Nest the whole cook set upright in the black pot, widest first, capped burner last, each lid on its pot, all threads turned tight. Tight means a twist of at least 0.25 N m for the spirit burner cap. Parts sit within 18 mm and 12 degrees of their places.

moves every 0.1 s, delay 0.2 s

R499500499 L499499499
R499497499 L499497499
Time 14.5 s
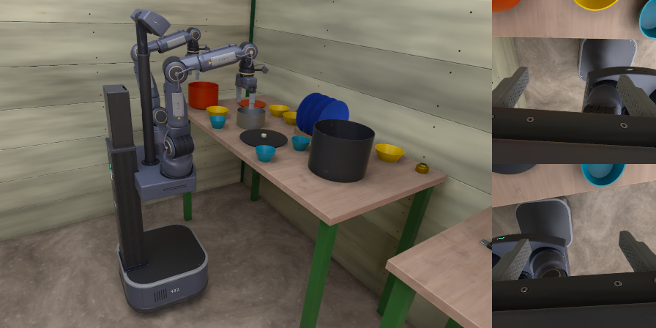C526 R503610617500600500548500412110e431571595 L427610747500600500548500412110e362576710

R499492500e500493500 L500492499e500493500
R500485500e500484500 L500486500e500484500
R500478499e500478500 L499479500e500478500
R499474499e501478499 L499474499e501478501
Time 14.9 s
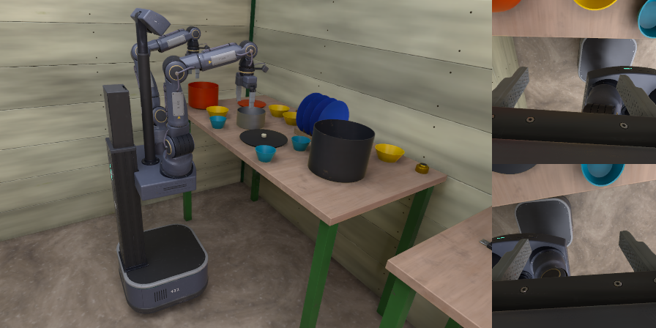C526 R503607617500600500548500412110e431571595 L427607747500600500548500412110e362575710

R499473499e502479499 L499472499e501479501
R499476499e501479500 L499475499e501479501
R499479499e500479500 L499478499e500479500
R499479500e500479500 L499479499e500479500
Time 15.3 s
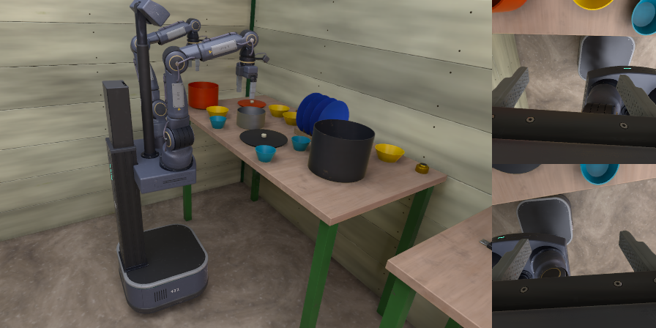C526 R503597617500600500548500412110e431561595 L427597747500600500548500412110e363566711

R500479500e500479500 L499479499e500479500
R500480499e500479500 L500481500e500479500
R499478499e500478500 L500478500e500478500
R499478499e499478500 L499477499e500478500
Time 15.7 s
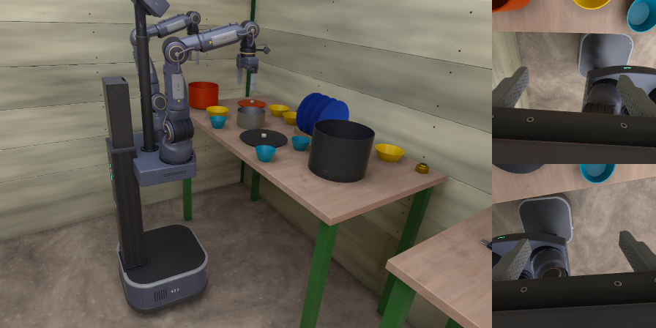C526 R503588617500600500548500412110e431553595 L427588747500600500548500412110e363557711

R499478499e500479500 L499478499e499479500
R499482499e499479500 L499482499e499479499
R499488499e498481501 L499488499e498481498
hold
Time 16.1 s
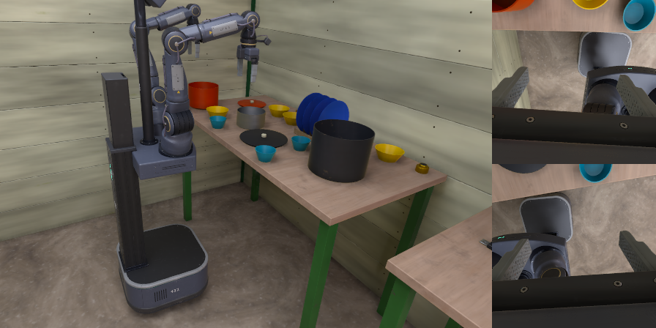C526 R503579617500600500548500412110e431543595 L427579747500600500548500412110e363548711

hold
hold
hold
hold
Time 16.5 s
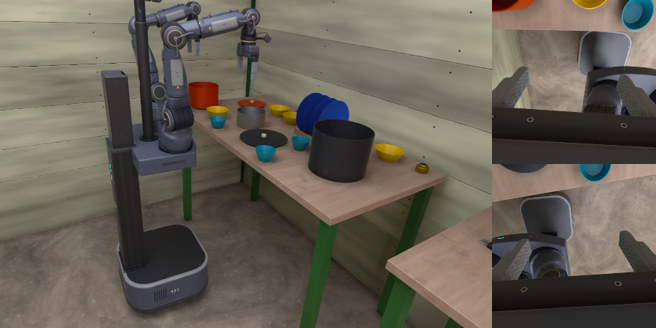C526 R503577617500600500548500412110e431539595 L427577747500600500548500412110e362543710

hold
R501499500501500499500
R504499501503499498500
R507499503506497497500
R511499504509496496500e505502485
R516499506512496495500e508503480
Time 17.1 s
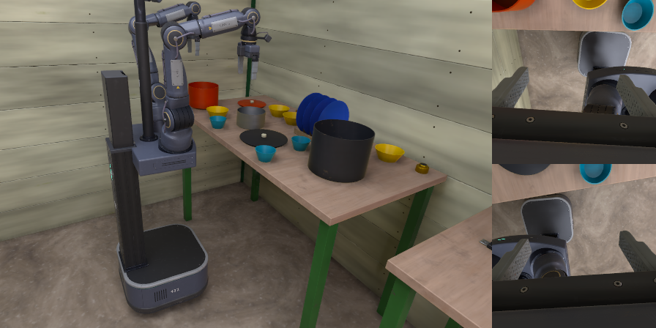C526 R504577617501600502548501413110e431539595 L427577747500600500548500412110e362543710

R520500509514496494500e510504478
R523500513516495493500e513504479
R526501517517494493500e517505479
R530502521518494493500e521507480
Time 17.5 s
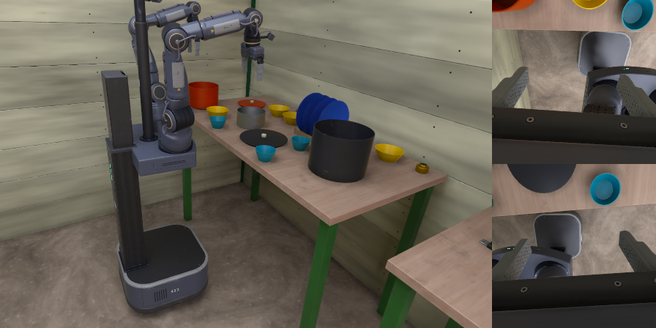C526 R511577620508598518554511417110e434540587 L427577747500600500548500412110e362543710

R532503526518495494500e525508482
R533505531518496495500e529509485
R533508535517496495500e530508491
R532511540516496496500e532509497
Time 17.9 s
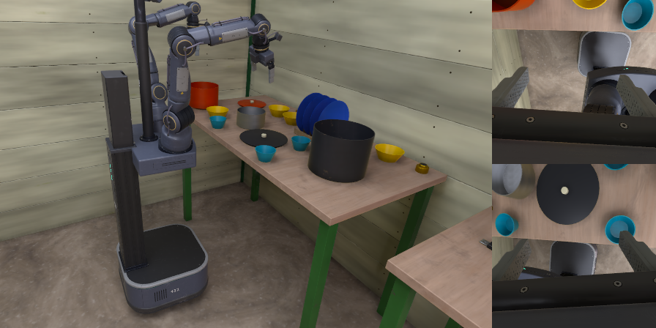C526 R523578629514589543562525426110e443543579 L427577747500600500548500412110e362543710

R530513545515497496500e533509502
R527515546513498497500e531509507
R523517547511499497500e530508512
R519518547508499498500e527507516
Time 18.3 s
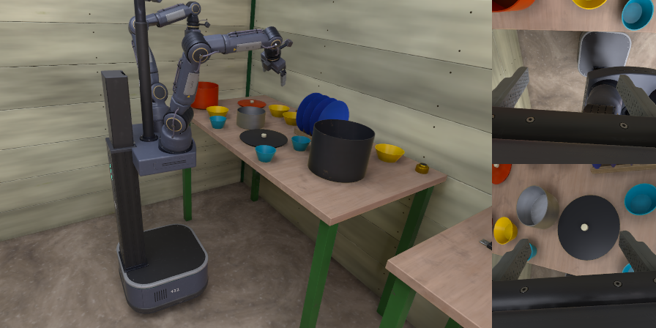C526 R537583645516576563568538437110e457547577 L427577747500600500548500412110e362543710

R515518545506499498500e524506519
R511517543505499497500e520505520
R508516537504500497500e515504519
R505514532503500498500e513503518
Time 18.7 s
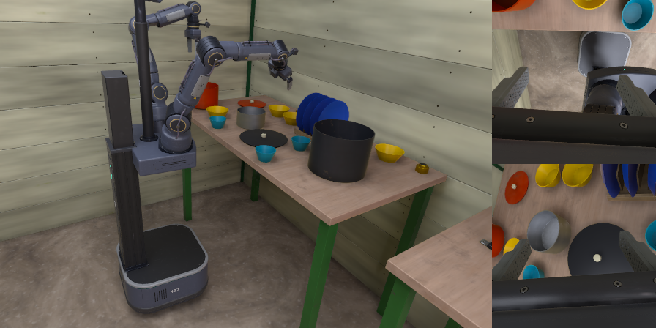C526 R546591665516568572570543443110e469550583 L427577747500600500548500412110e362543710

R503512526502500498500e510502516
R501508518e506502512
R500505511e504501508
R500502505
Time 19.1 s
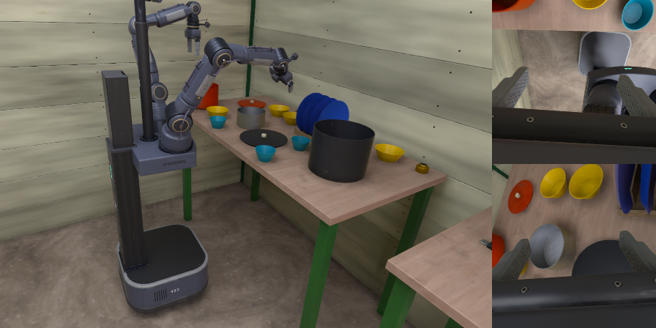C526 R549597679518564575572543445110e475551591 L427577747500600500548500412110e362543710

hold
hold
hold
hold
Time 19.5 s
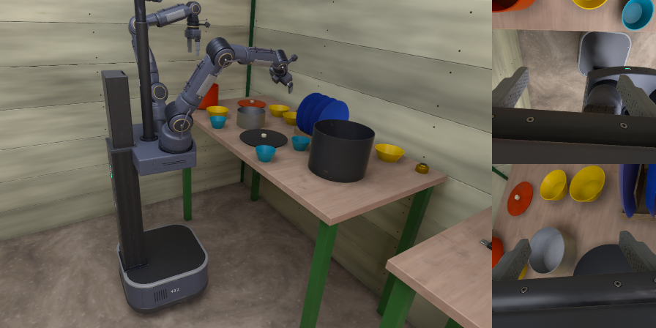C526 R550599683519564575572543445110e476552593 L427577747500600500548500412110e362543710

hold
R498498499
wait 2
R498499499
hold
R499499499
B502497501
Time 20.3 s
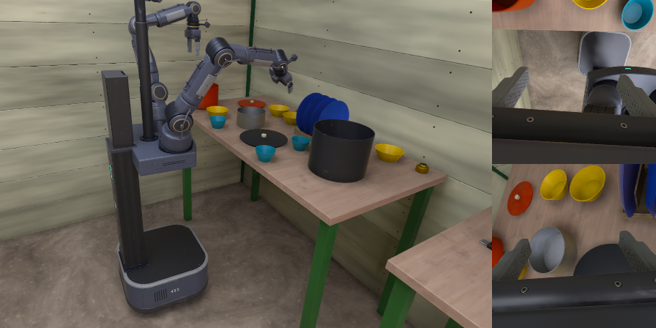C526 R549599682519564575572543445110e475551593 L427577747500600500548500412110e362543710

B507489502
B514478504
B520468506
B526459508
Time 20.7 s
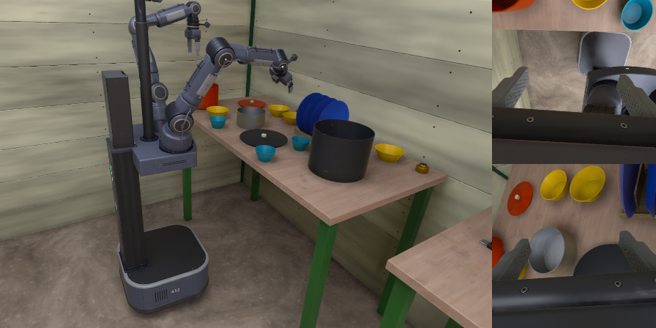C526 R550598682519564575572543446110e477551592 L427577746500600500548500412110e364543709

B531452509
B535446510
B535445511
B535445511
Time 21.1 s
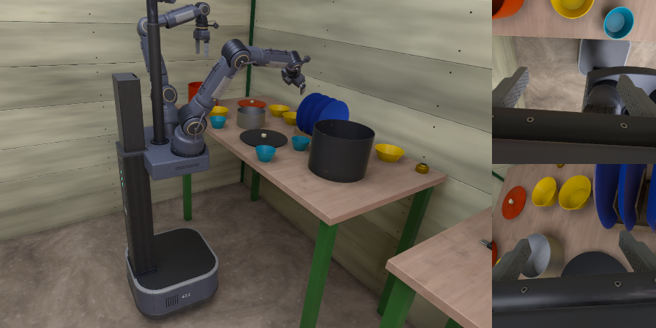C526 R566598676517564575573543447110e495551584 L442577737500600500550500414110e379543699

B534446511
B532451509
B528457508
B522466506
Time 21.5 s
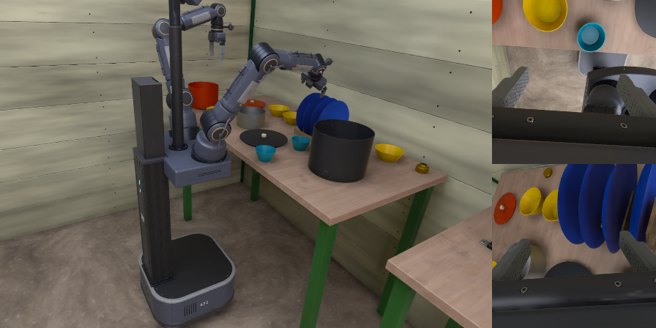C526 R590599668514564576575543450110e521551575 L464577726500600500553500415110e401543686

R496498501500500499500 B515476505
B508487503
hold
hold
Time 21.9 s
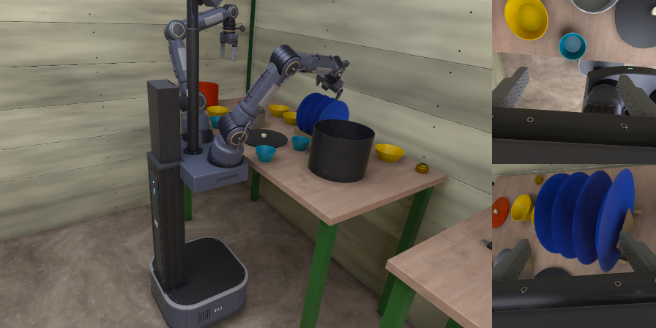C526 R605599664513564576576543451110e537551569 L478577718500600500555500416110e415543677

hold
hold
hold
hold
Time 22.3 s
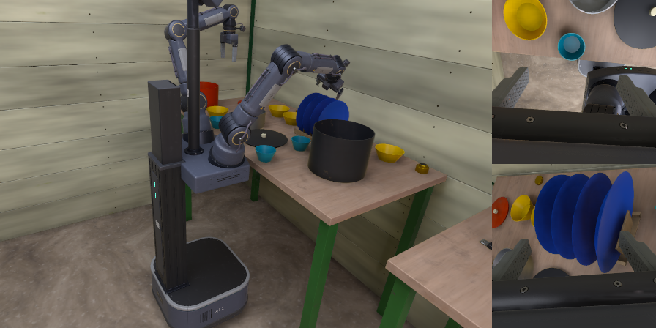C526 R605598664513564576576542451110e538551568 L478577718500600500555500416110e416543677

hold
hold
R499507498500500500460
R499517496500500500460
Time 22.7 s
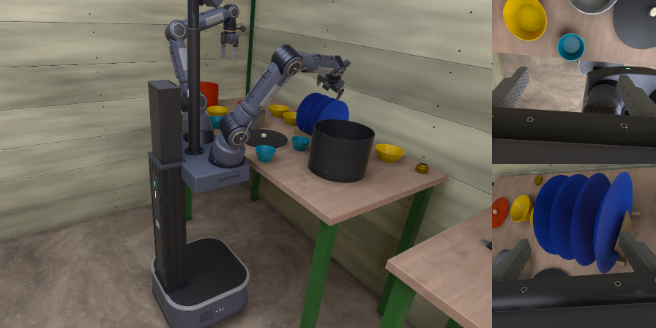C526 R605599664513564576576543451110e539551568 L478577718500600500555500416110e417543677

R499531495500501500460
R498539495
R499535496
R499522497
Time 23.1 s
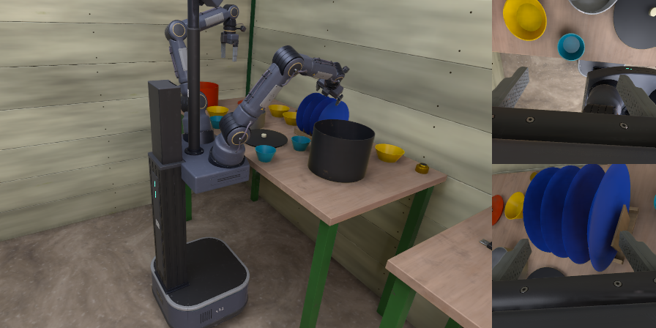C526 R605608663514564576576543451110e540552568 L478577718500600500555500416110e417543677

R499510499
hold
R499499499500500500460
R499499499500500500460
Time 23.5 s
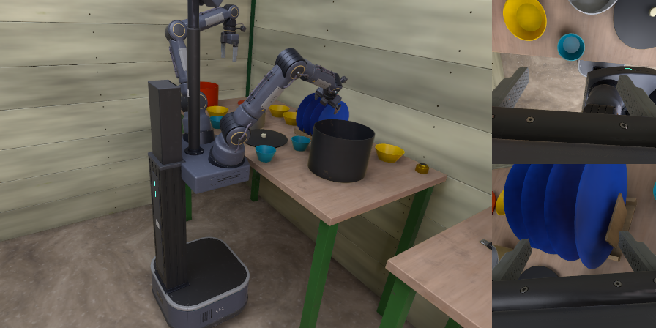C526 R605616662514564576576543451102e542554567 L478577718500600500555500416110e417543677

R499499499500500500460
R499499499500500500464
hold
hold
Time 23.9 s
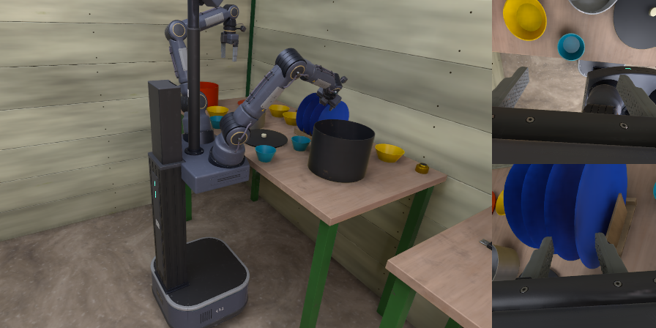C526 R605616662514564576576543451044e542554567 L478577718500600500555500416110e417543677

hold
R500502503
R501506506
R502511511500501500500
R503514515
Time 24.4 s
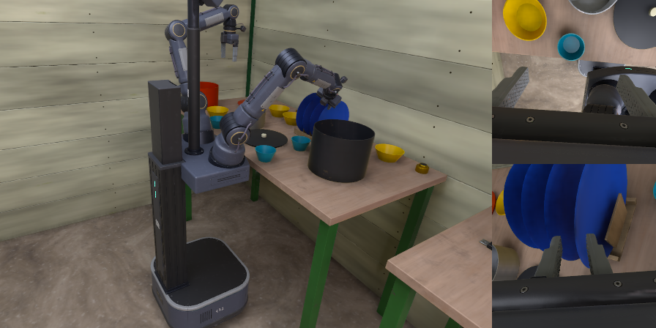C526 R605617662514564576576543450030e543554567 L478577718500600500555500416110e417543677

R503515516500501500500
R502513514
R501509509
R500504505
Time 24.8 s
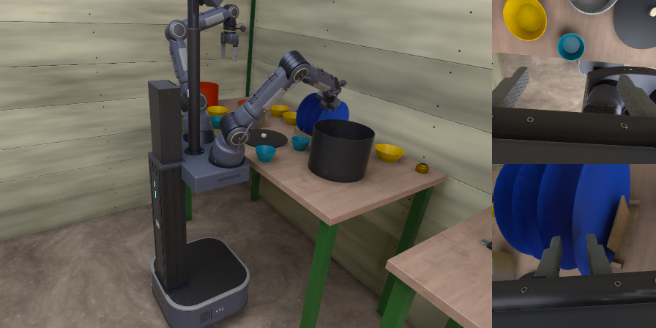C526 R607622668514564576575543450030e547557571 L478577718500600500555500416110e417543677

hold
R499499500
hold
hold
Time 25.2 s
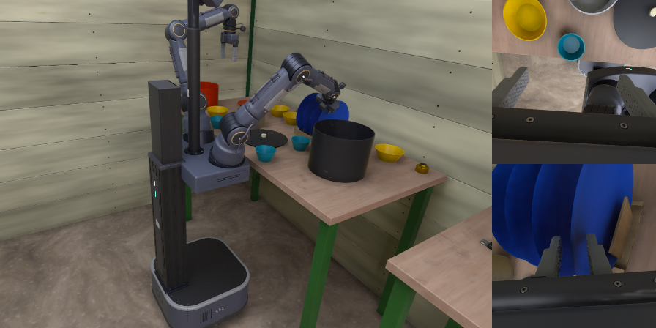C526 R607625671515564576575543449030e549558573 L478577718500600500555500416110e416543677

R499499500500501500470
hold
R499499499
hold
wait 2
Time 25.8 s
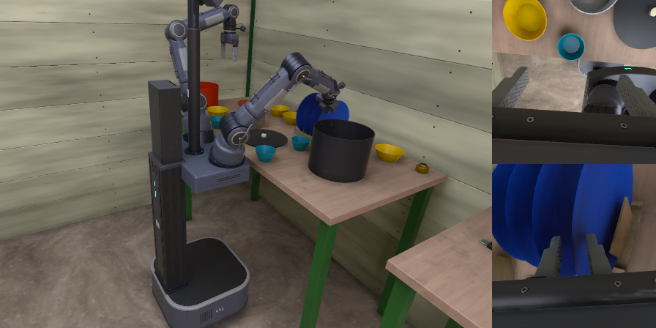C526 R607625671515564575574543449030e548558574 L478577718500600500555500416110e417543677

hold
hold
R498498500
R498494500
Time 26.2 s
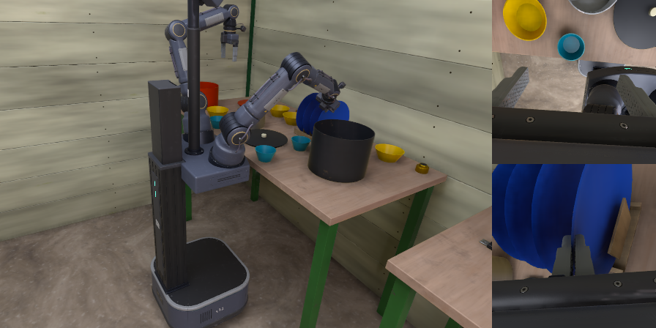C526 R608625671516564575575542449003e548558573 L478577718500600500555500416110e417543677

R499484501
R499470501
R498459500
R498450500
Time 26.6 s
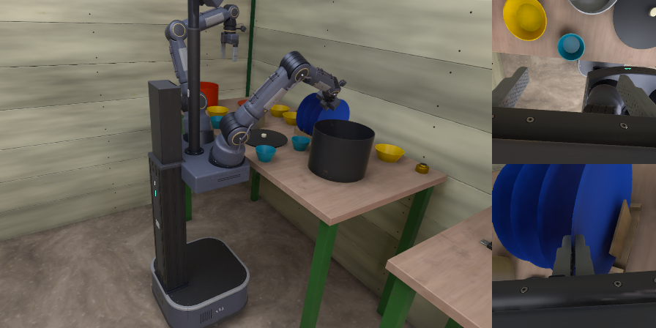C526 R608621671515565575575542448003e547557574 L478577718500600500555500416110e417543677

R499446500
R499443499
R500445491497500500500
R499446480492500500500
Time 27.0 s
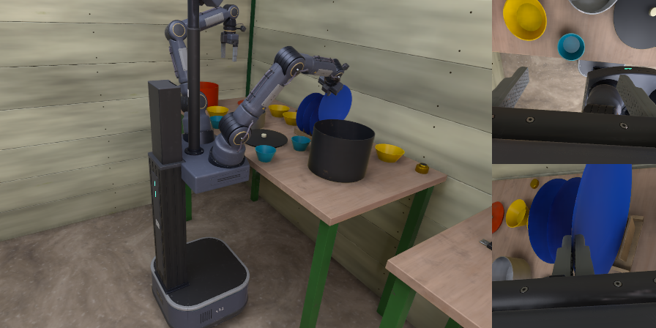C526 R607601671515564575574543449003e542553574 L478577718500600500555500416110e416543677

R498453466486501500500
R498462450479502500500
R498474437473503501500
R497484429470503502500
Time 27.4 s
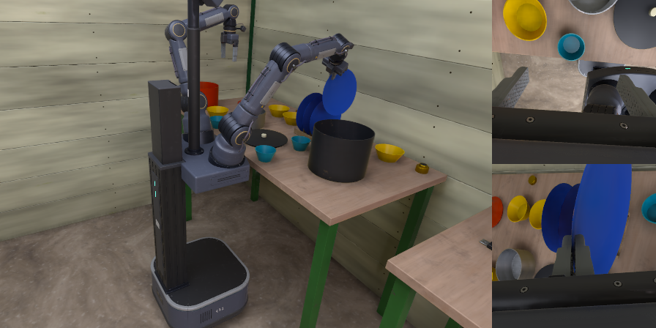C526 R607580661515575565574535442003e537550575 L478577718500600500555500416110e416543677

R496493426468503502500
R496501425467503502500
R496509427468502502500
R496519433471502501500
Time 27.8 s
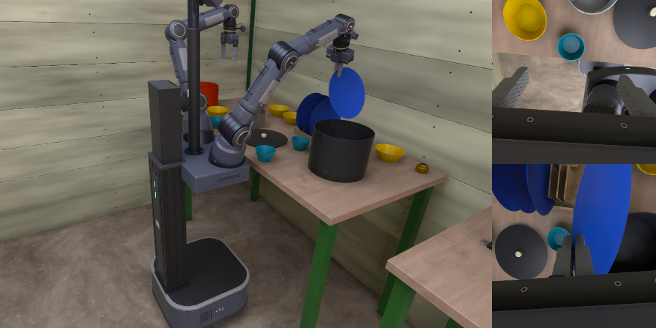C526 R606574632515595527570509429003e536549577 L478577718500600500555500416110e417543677

R497522447477502501500
R498520467486501501500
R499515483493500501500
hold
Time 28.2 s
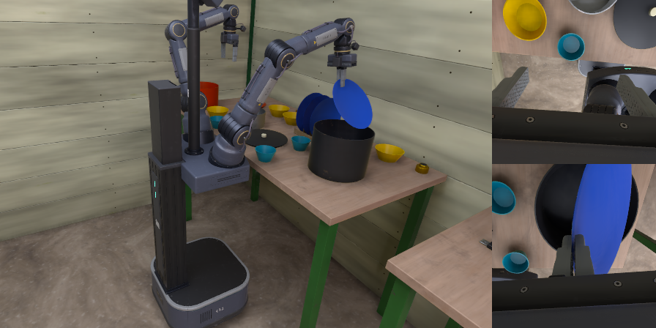C526 R604581607513599491568484428003e532547575 L478577718500600500555500416110e417543677

hold
hold
R499505500499500500500
R499512501
R499524502498500501500
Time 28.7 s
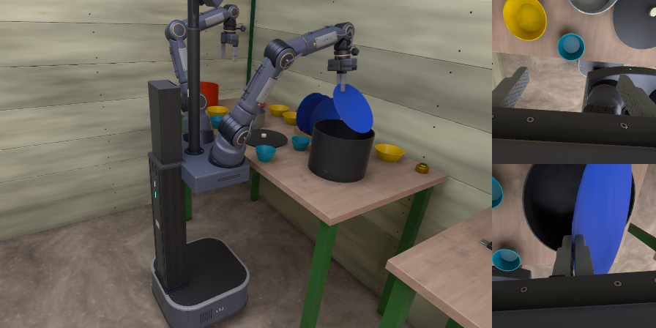C526 R604584605512598487568482429003e532547574 L478577718500600500555500416110e417543677

R499534501
R499543500
R499548500
R499550499
